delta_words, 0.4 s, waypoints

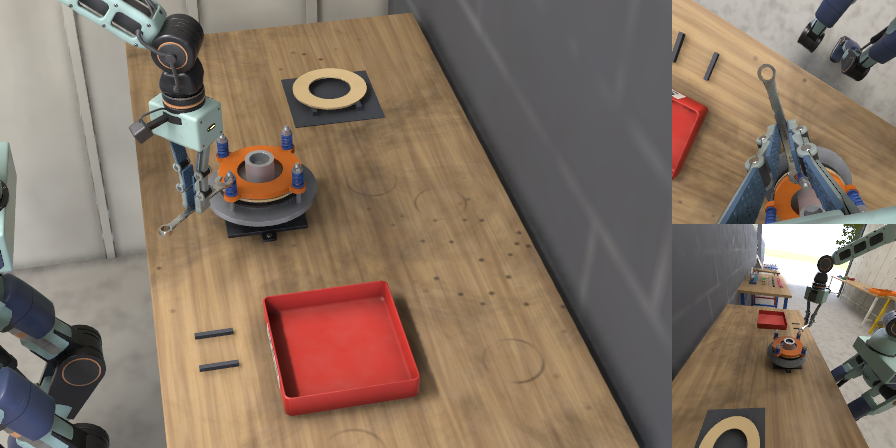R -232 1086 1413, 0 100 1, -84 0 55, 13. Base. Camera 1231, 0 63 78, 100 1 0

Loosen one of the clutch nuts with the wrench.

R right 3 up 1 away 9 close 13 B500500500
